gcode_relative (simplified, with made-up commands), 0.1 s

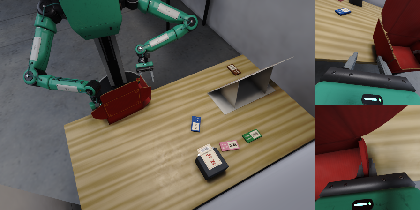R 632 -86 806, 36 6 -93, 25 -97 3, 9. L 478 224 859, 85 -3 -52, 4 -99 12, 60. Base. Camera 1278 97 1777, -54 12 -83, 27 96 -3

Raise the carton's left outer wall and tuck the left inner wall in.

T1 G91 G1 X0.0 Y0.0 Z0.0 A0.0 B0.0 C0.0 S4.1
T2 G91 G1 X6.1 Y-10.3 Z7.5 A-1.7 B1.9 C-1.6 S60.0
